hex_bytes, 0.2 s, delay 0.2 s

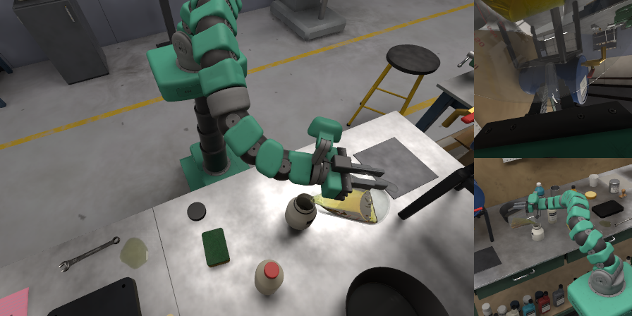R 295 458 261, 99 8 -14, 14 0 99, 22. Camera 724, -3 82 58, 100 3 0

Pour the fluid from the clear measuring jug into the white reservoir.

7E37EF7C981E79E800FFE
